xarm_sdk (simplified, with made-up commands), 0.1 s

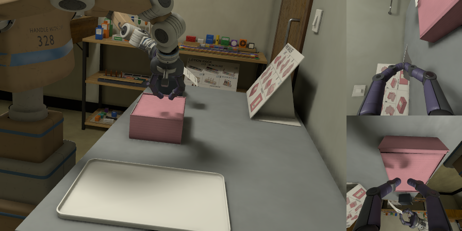R 491 -76 913, -4 49 -87, -100 -8 0, 13, tips 0 -15 146, 0 14 146. L 468 255 944, 78 -57 -25, -36 -9 -93, 0, tips 0 5 145, 0 -7 146. Base. Camera 640 -1088 1212, -11 94 -33, 98 15 10
right.set_servo_cartesian([490.7, -75.8, 913.4, -179.9, 29.7, -85.6])
right.set_gripper_position(88)
right.move_thumb(0.0, -15.4, 146.0)
right.move_index(0.0, 14.3, 146.3)
left.set_servo_cartesian([467.9, 255.0, 943.7, -105.1, -16.3, -122.1])
left.set_gripper_position(0)
left.move_thumb(0.0, 4.8, 145.2)
left.move_index(0.0, -7.0, 145.7)
base.move(0.0, 0.0, 0.0)

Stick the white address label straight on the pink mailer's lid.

right.set_servo_cartesian([490.8, -75.6, 913.2, -180.0, 29.7, -85.6])
right.set_gripper_position(91)
right.move_thumb(0.0, -15.6, 146.1)
right.move_index(0.0, 14.9, 146.8)
left.set_servo_cartesian([477.4, 201.8, 942.3, -105.1, -16.0, -123.9])
left.move_thumb(0.0, -5.4, 140.2)
left.move_index(0.0, 9.7, 137.7)
base.move(0.2, 0.0, 0.0)
